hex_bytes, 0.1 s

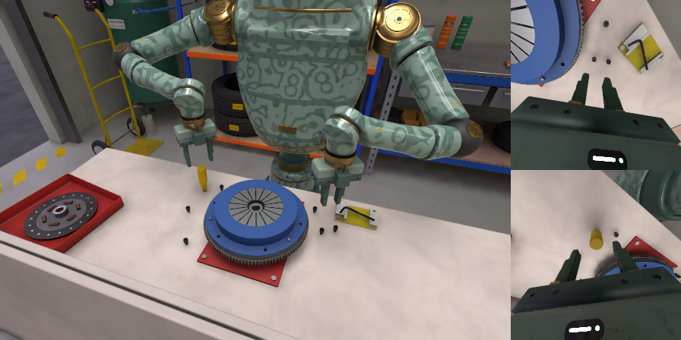R -179 509 730, 0 100 0, 90 0 43, 60. L 189 503 538, 1 100 0, 99 -1 16, 26. Base. Camera 642, -1 60 80, 100 1 0

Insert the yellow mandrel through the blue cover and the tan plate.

8108028978008008007567FF7FB88F800800800C37800800800
